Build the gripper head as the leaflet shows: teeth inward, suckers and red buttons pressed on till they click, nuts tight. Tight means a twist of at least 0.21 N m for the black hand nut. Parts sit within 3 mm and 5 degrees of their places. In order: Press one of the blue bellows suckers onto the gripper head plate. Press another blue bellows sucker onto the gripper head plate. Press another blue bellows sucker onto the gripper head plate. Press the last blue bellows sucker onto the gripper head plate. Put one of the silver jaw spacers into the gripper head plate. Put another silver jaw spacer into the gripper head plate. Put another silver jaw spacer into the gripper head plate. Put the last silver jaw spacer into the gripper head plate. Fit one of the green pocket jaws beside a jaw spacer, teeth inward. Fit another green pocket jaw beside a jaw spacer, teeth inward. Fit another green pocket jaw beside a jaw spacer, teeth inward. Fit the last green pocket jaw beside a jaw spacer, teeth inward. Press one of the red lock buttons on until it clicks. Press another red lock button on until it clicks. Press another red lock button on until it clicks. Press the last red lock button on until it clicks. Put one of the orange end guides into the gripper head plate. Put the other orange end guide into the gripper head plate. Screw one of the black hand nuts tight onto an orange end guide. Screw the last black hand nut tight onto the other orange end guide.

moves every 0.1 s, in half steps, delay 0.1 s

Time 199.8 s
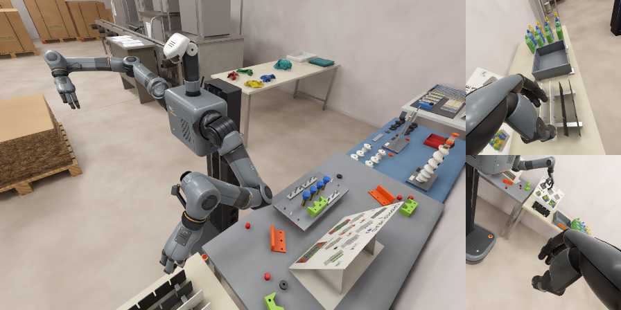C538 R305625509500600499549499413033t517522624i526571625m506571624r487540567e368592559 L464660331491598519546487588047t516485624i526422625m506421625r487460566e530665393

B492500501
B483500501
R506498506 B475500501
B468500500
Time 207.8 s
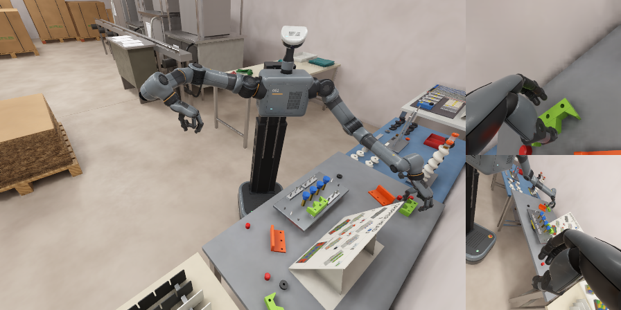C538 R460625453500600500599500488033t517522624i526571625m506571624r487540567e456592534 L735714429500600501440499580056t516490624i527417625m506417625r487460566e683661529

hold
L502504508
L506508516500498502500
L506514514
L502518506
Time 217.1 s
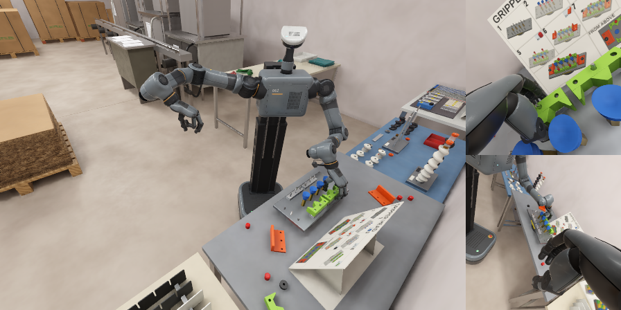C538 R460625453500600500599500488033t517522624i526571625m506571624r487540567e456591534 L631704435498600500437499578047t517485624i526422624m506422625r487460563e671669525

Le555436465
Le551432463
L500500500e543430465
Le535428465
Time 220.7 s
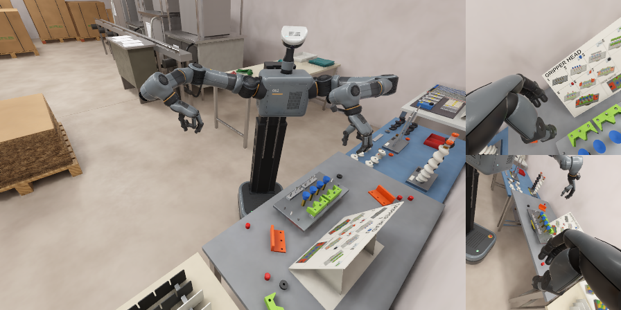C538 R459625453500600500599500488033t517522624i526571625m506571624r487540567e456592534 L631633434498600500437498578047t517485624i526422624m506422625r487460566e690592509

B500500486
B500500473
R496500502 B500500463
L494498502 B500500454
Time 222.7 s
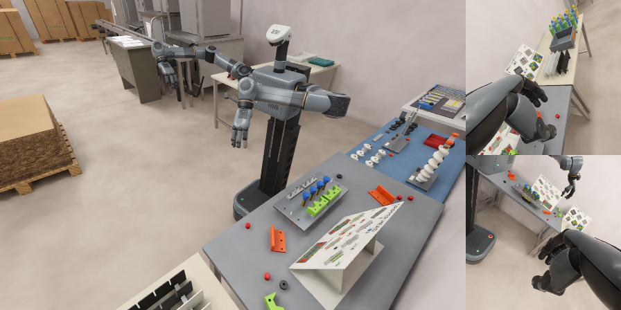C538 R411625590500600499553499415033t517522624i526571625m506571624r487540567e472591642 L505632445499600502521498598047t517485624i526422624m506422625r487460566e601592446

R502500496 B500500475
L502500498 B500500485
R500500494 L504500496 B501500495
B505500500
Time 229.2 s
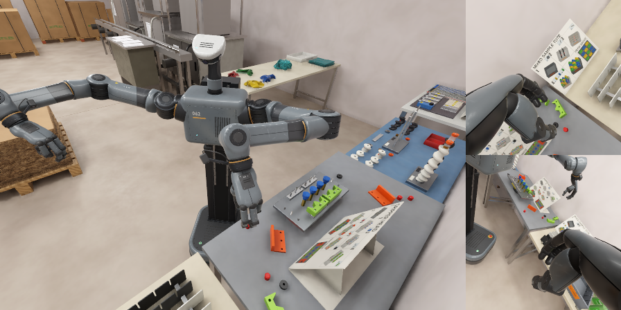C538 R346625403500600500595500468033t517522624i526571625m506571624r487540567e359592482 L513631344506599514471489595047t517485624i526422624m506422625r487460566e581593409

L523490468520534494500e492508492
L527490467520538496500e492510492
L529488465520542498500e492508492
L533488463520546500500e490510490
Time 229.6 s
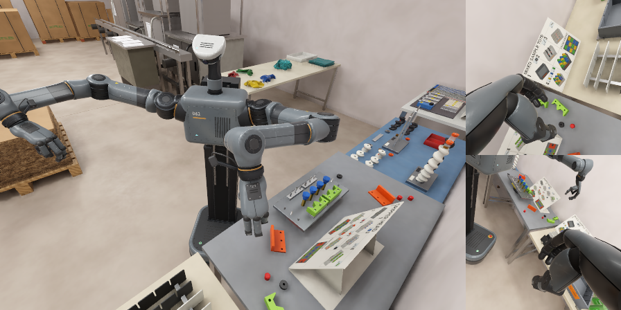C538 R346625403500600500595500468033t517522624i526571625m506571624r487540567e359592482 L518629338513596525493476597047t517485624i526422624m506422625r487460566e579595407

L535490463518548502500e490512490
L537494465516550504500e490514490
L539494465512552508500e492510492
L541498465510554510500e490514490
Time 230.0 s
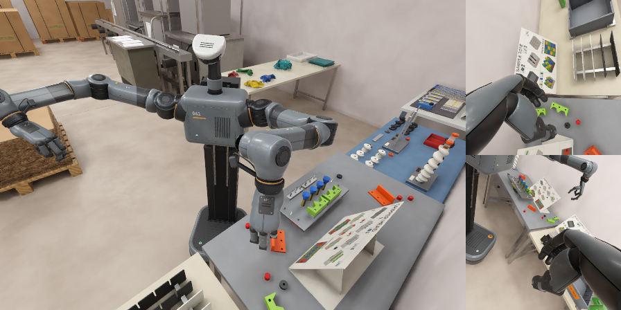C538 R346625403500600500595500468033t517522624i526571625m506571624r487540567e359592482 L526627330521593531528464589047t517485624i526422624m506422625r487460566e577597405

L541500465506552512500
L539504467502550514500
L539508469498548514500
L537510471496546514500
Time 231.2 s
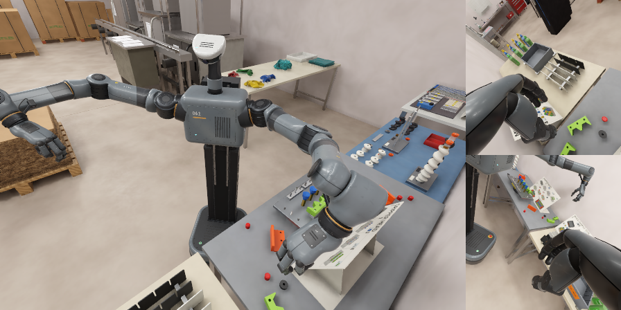C538 R346625402500600500595500468033t517522624i526571625m506571624r487540567e359591482 L545632314513599506591485538047t517485624i526422624m506422625r487460566e573604401

hold
hold
hold
L506486518498502500500
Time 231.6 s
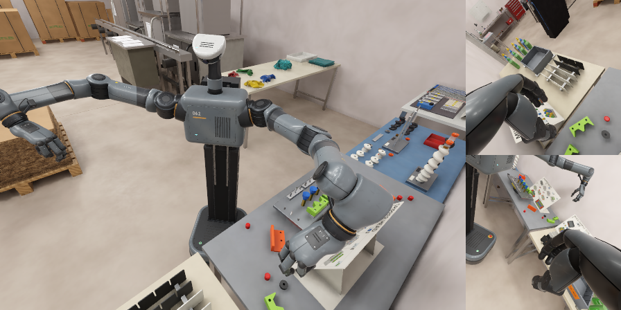C538 R346625403500600500595500468033t517522624i526571625m506571624r487540567e359591482 L545632313512599506592487536047t517485624i526422624m506422625r487460566e572604401

L513472538498504502500
L525466565498504504500
L530470583498506506500
L534476595498508506500e582490578
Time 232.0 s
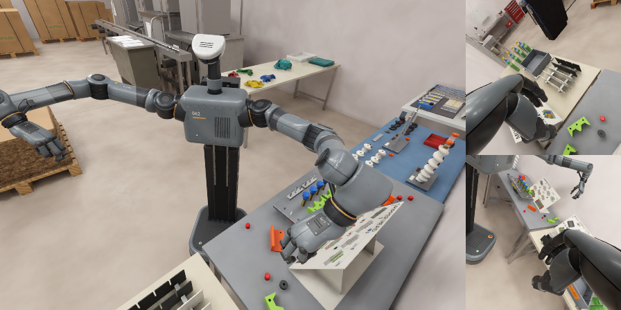C538 R346625402500600500595500468033t517522624i526571625m506571624r487540567e359591482 L548627323511599504593489534047t517485624i526422624m506422625r487460566e586604410

L534482599500510508500e576482588
L534486601500510508500
L534488601500510508500
L534492599500510508500
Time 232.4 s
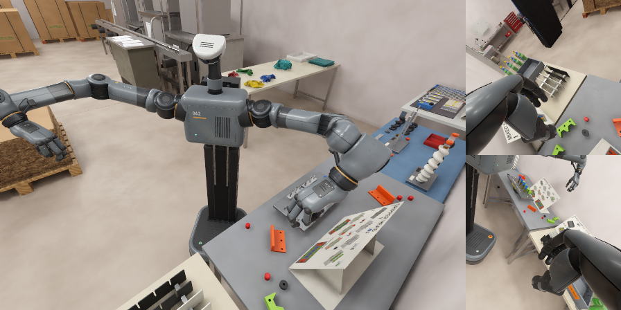C538 R346625402500600500595500468033t517522624i526571625m506571624r487540567e359591482 L555623344506600501596494527047t517485624i526422624m506422625r487460566e600599431

L532496595502508508500
L528502583502506506500
L522506569500506506500
L515512548500506504500
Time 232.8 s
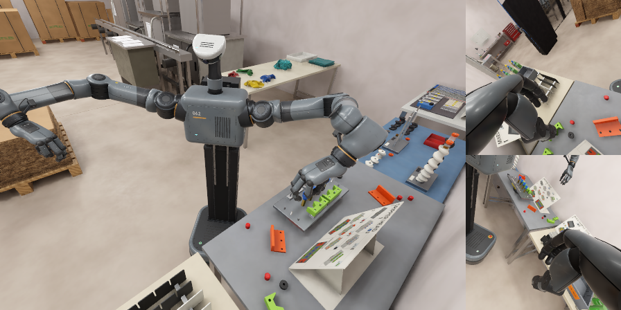C538 R346625403500600500595500468033t517522624i526571625m506571624r487540567e359591482 L562623363502600500598498522047t517485624i526422624m506422625r487460566e604586451

L511518532
L506514516502502502500
L504506504
hold
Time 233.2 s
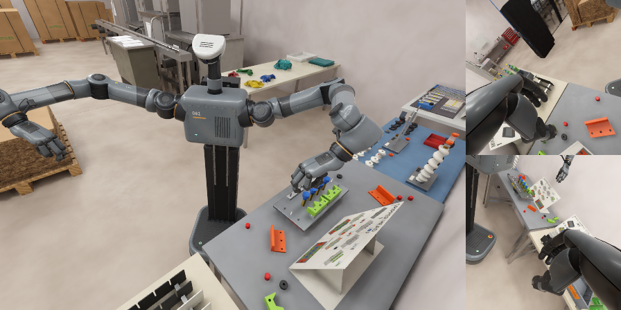C538 R346625403500600500595500468033t517522624i526571625m506571624r487540567e359591482 L563626369500600500598500519047t517485624i526422624m506422625r487460566e603581456

hold
hold
B500500504
B500500511
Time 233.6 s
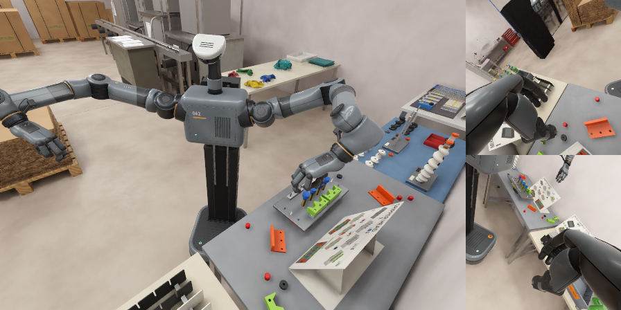C538 R346625403500600500595500468033t517522624i526571625m506571624r487540567e359591482 L563626369500600500598500519047t517485624i526422624m506422625r487460566e603582456

B500500521
L504500500 B500500530
R504498498 B500500538
L504500502 B500500544
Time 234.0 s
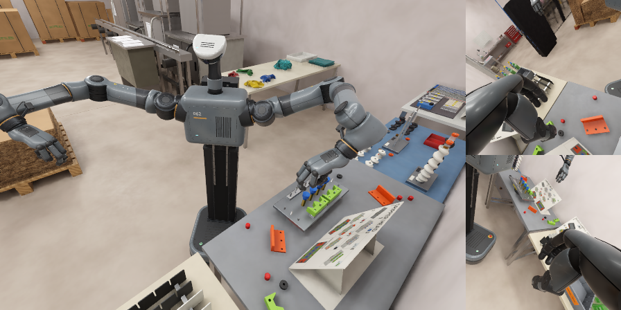C538 R352625394500600500597500474033t517522624i526571625m506571624r487540567e360591472 L571625374500600500597500526047t517485624i526422624m506422625r487460566e606582466

R502500498 B500500551
B500500556
L500500500500498500500 B500500563
R502498500 B500500568
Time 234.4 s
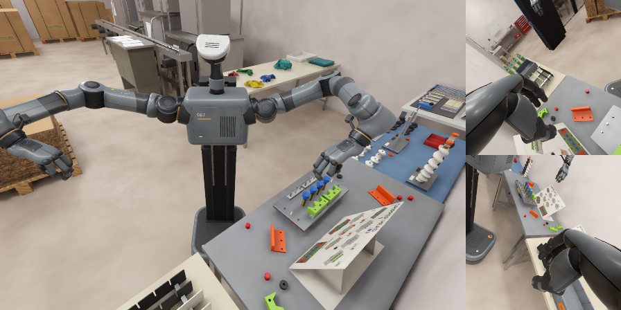C538 R369625374500600500599500490033t517522624i526571625m506571624r487540567e366592451 L589625389500600500591500541047t517485624i526422624m506422625r487460566e609581486

L502500502 B500500573
B500500577
L502500502 B500500580
B500500583
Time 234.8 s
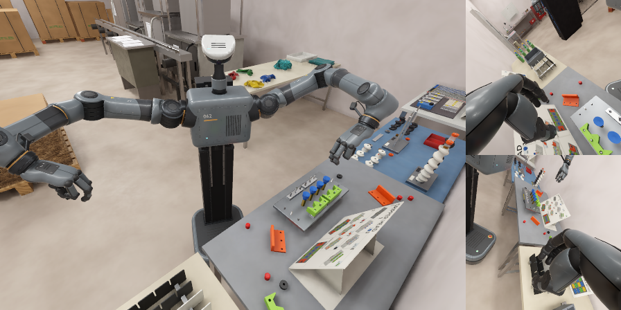C538 R403625348500600500599500515033t517522624i526571625m506571624r487540567e378592425 L612626418500600500578500563047t517485624i526422624m506422625r487460566e607581514

R500500500 B500500585
B500500585
B500500585
B500500584
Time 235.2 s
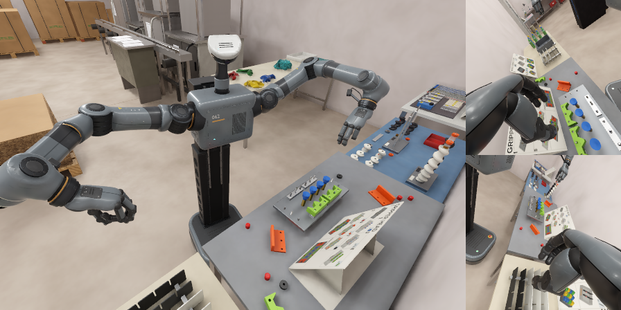C538 R437625334500600500593500536033t517522624i526571625m506571624r487540567e399592401 L626626447500600500562500578047t517485624i526422624m506422625r487460566e598581543

B500500583
B500500579
B500500576
B500500572
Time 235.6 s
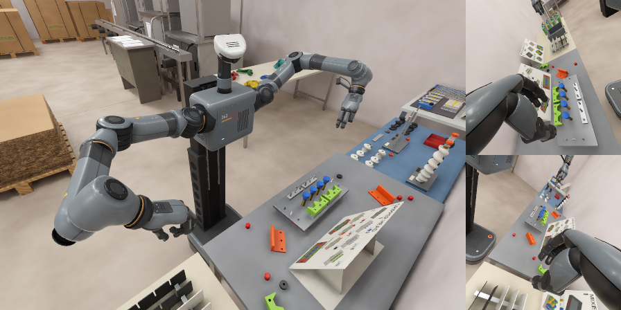C538 R477625327500600500582500557033t517522624i526571625m506571624r487540567e424592383 L633626482500600500542500591047t517485624i526422624m506422625r487460566e584581568

B500500567
B500500561
R498500500 B500500554
L498500498 B500500548
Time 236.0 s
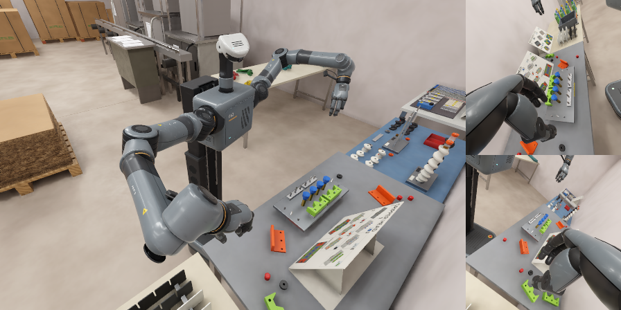C538 R510625328500600500569500572033t517522624i526571625m506571624r487540567e445592373 L633626511500600500523500597047t517485624i526422624m506422625r487460566e568581585

R496500500 B500500541
B500500534
B500500525
L500498498 B500500517
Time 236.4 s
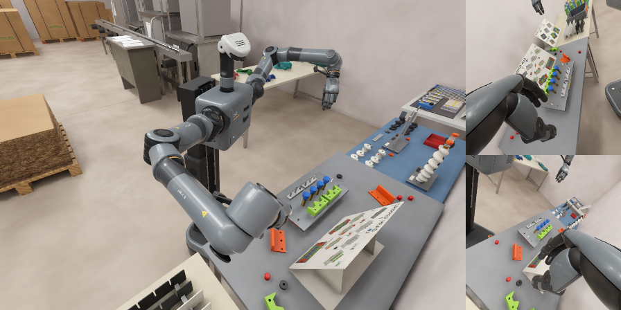C538 R529625332500600500560500580033t517522624i526571625m506571624r487540567e458591369 L630626528500600500512500599047t517485624i526422624m506422625r487460566e558581593

R496500498 L500498496500502500500 B500500509
hold
hold
L500500500
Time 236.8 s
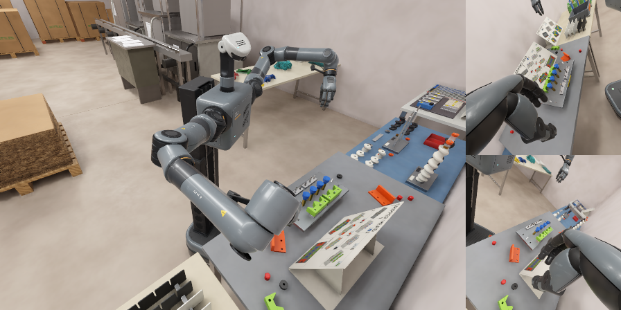C538 R533625333500600500558500581033t517522624i526571625m506571624r487540567e460591369 L629625531500600500510500599047t517485624i526422624m506422625r487460566e557582595

hold
hold
hold
R500502500498498500500
R500506498494492498500
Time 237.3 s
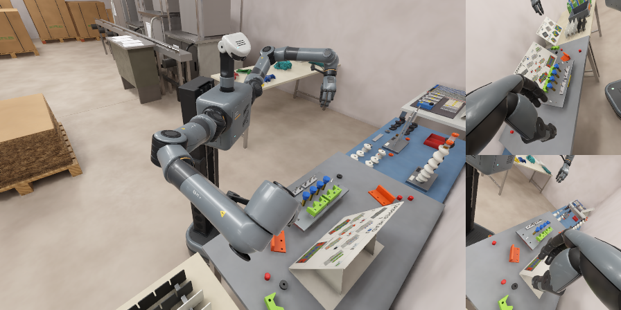C538 R532625333500600500558500581033t517522624i526571625m506571624r487540567e460591369 L629626531500600500510500599047t517485624i526422624m506422625r487460566e557582595

R502510494490484498500
R502516492486476498500
R506522488480466496500
R506526486476458495500
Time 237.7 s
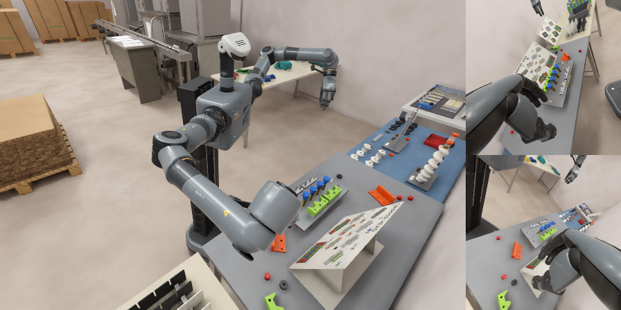C538 R533628331503600492546506588033t517522624i526571625m506571624r487540567e461592368 L629626531500600500510500599047t517485624i526422624m506422625r487460566e557582595

R508528484474450495500e516496496
R510526482472442495500
R512524480470434497500
R514526478468428499500
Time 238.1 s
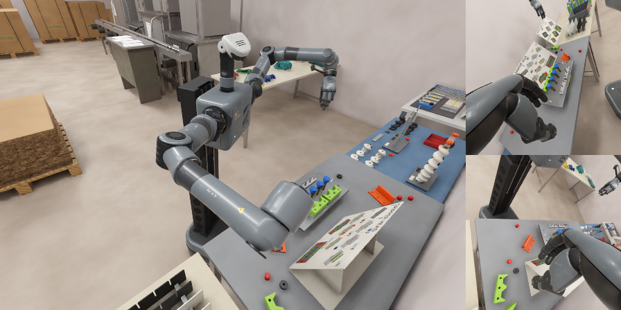C538 R536635326515595474503526596033t517522624i526571625m506571624r487540567e465592367 L629626531500600500510500599047t517485624i526422624m506422625r487460566e557582595

R519520476470422499500e522494496
R519516476472418503500e526488497
R519510476474416507500e526490497
R520506478476414511500e524492499
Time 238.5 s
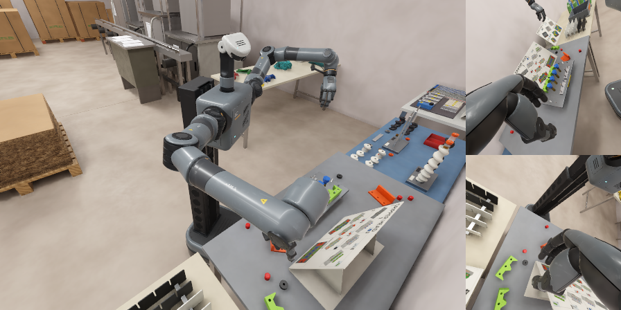C538 R540638321530590468455543579033t517522624i526571625m506571624r487540567e470591366 L629625531500600500510500599047t517485624i526422624m506422625r487460566e557582595

R520500478480416516500e526488501
R518496480482418518500e526490499
R516490482484422522500e522488500
R512488484485428524500e520484502
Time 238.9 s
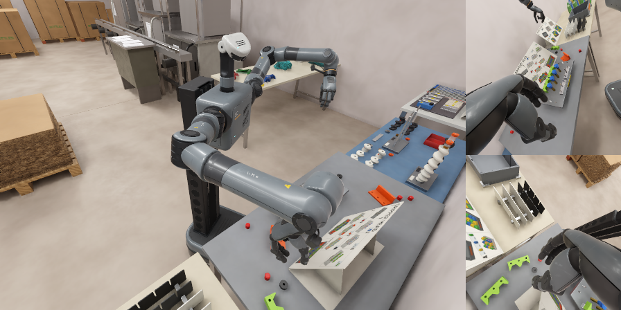C538 R544638317537590477415543530033t517522624i526571625m506571624r487540567e476589366 L629626531500600500510500599047t517485624i526422624m506422625r487460566e557582595

R510484484489436524500e520486502
R508484486491444524500e518488502
R506484488493452524500e516488502
R506484490494460522500e514486504
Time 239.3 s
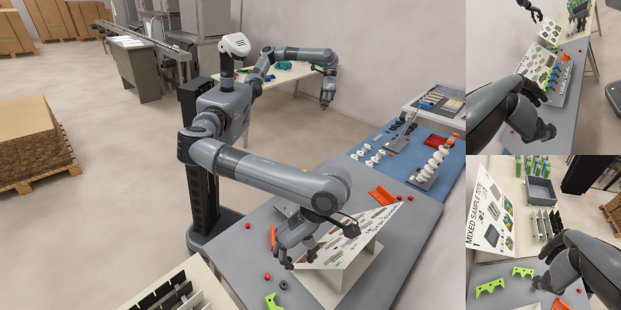C538 R546634314528595487405525481033t517522624i526571625m506571624r487540567e480586367 L629625531500600500510500599047t517485624i526422624m506422625r487460566e557581595

R502486492496468518500
R502488494498478514500
R500494498498486508500
R500498498
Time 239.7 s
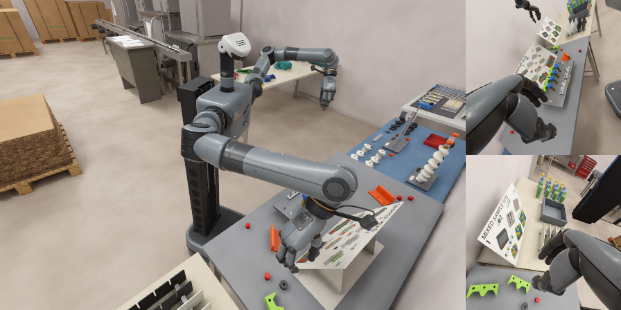C538 R546632313520597489408515464033t517522624i526571625m506571624r487540567e481584367 L629626531500600500510500599047t517485624i526422624m506422625r487460566e557582595

hold
R500500500
hold
Rt500498500i500501500m500502500
R500516500t500493500i501507500m500507500
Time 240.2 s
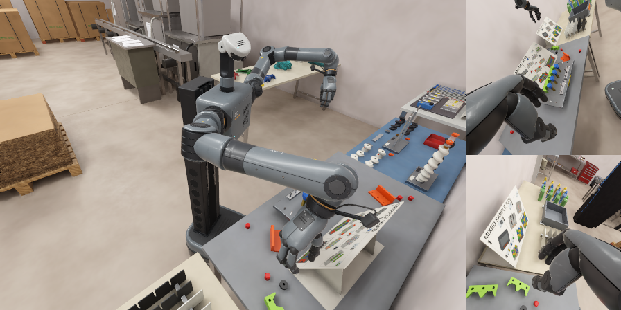C538 R546632313520597488408514462033t517522624i526571625m506571624r487540567e481584367 L629626531500600500510500599047t517485624i526422624m506422625r487460566e557582595

R500540500t500488500i501512500m500512500
R500554500
R500556500
R500556500
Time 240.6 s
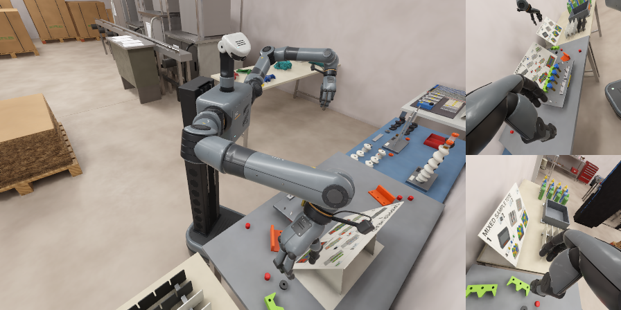C538 R546640313520597488408514463054t517512624i527582625m506583624r487540567e481586367 L629626531500600500510500599047t517485624i526422624m506422625r487460566e557582595

R500556500
R500556500
R500556500
R500556498
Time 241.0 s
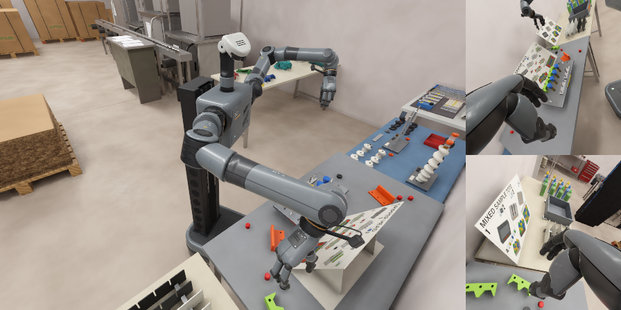C538 R546654313520597489408514462057t517510624i527583625m506584624r487540567e482590366 L629626531500600500510500599047t517485624i526422624m506422625r487460566e557582595

R500556498
R500556500
R500556500
R498556500
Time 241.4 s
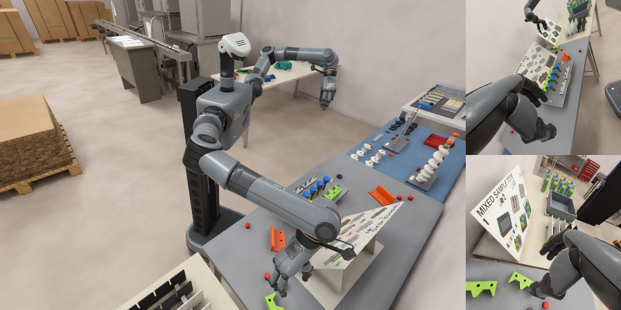C538 R546665312520597489408514462057t517510624i527583625m506584624r487540567e484593365 L629626531500600500510500599047t517485624i526422624m506422625r487460566e557582595

R498556500
R500556500500500500500
R500556500e518512498
R500556500
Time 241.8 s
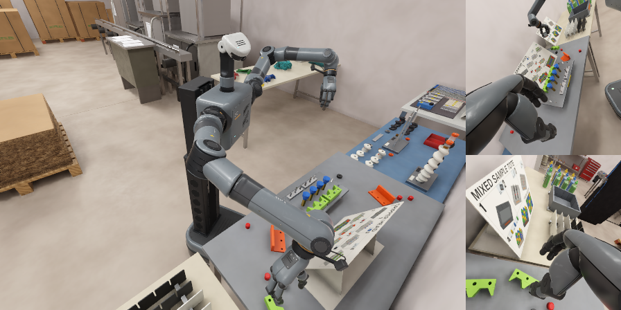C538 R546679312519597489408514463057t517510624i527583625m506584624r487540567e487597364 L629625531500600500510500599047t517485624i526422624m506422625r487460566e557582595

R502554500
R500556500
R500556500
R500556500
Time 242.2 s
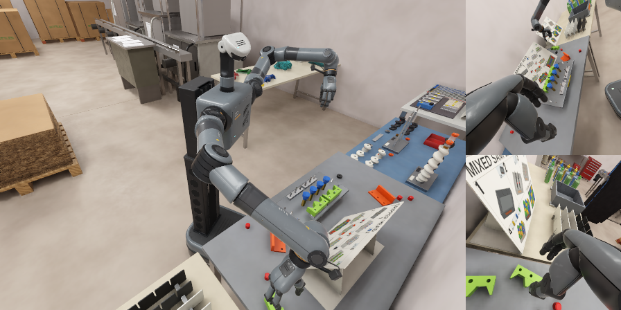C538 R546689312519597489408514463057t517510624i527583625m506584624r487540567e491601364 L629626531500600500510500599047t517485624i526422624m506422625r487460566e557582595

R500556500
R500556500
R498556500
R500554500
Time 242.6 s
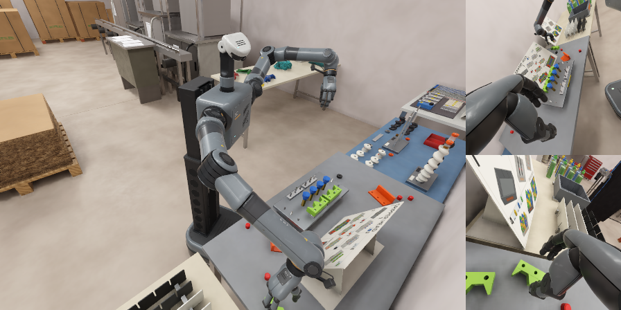C538 R546702312520597489408514462057t517510624i527583625m506584624r487540567e494608364 L629626531500600500510500599047t517485624i526422624m506422625r487460566e557582595

R500554500
R500540500
hold
hold
